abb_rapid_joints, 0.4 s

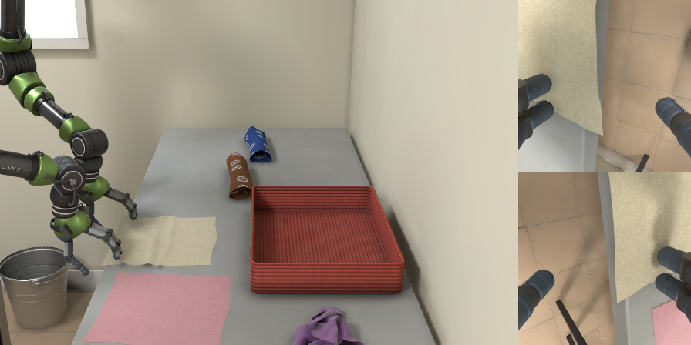R joints -36 -22 89 5 -73 35, 294 -111 799, 53 -1 -85, 85 -1 53, 80, tips 0 -49 146, 12 48 147, -12 48 147. L joints -36 -22 89 5 -73 34, 294 106 799, 53 -1 -85, -85 1 -53, 81, tips 0 50 145, 12 -49 147, -12 -48 147. Torso joints 815. Base. Camera 677 -1503 1587, 0 93 -37, 100 0 0
T_ROB_R: MoveAbsJ [-35.5,-22.4,89.1,5.1,-73.3,34.7], vmax, fine, tool0;
T_ROB_R: g_MoveTo 80.3;
T_ROB_R: Set_thumb [0.0,-49.2,145.7];
T_ROB_R: Set_index [11.5,48.4,146.6];
T_ROB_R: Set_middle [-11.5,48.0,146.6];
T_ROB_L: MoveAbsJ [-36.1,-22.1,88.8,4.9,-73.4,33.6], vmax, fine, tool0;
T_ROB_L: g_MoveTo 81.1;
T_ROB_L: Set_thumb [0.0,49.7,145.5];
T_ROB_L: Set_index [11.5,-48.8,146.7];
T_ROB_L: Set_middle [-11.5,-48.1,146.6];
Set_torso [815.3];
Set_base [0.0,0.0,0.0];

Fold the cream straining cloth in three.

T_ROB_R: MoveAbsJ [-39.5,-24.0,88.6,2.4,-67.1,39.3], vmax, fine, tool0;
T_ROB_R: g_MoveTo 71.9;
T_ROB_R: Set_thumb [0.0,-46.2,145.6];
T_ROB_R: Set_index [11.5,45.4,146.6];
T_ROB_R: Set_middle [-11.5,43.8,146.4];
T_ROB_L: MoveAbsJ [-40.9,-24.1,88.5,2.2,-67.0,39.2], vmax, fine, tool0;
T_ROB_L: g_MoveTo 60.7;
T_ROB_L: Set_thumb [0.0,34.8,144.5];
T_ROB_L: Set_index [11.5,-37.3,146.7];
T_ROB_L: Set_middle [-11.5,-36.2,146.5];
Set_base [-0.1,-0.1,0.0];
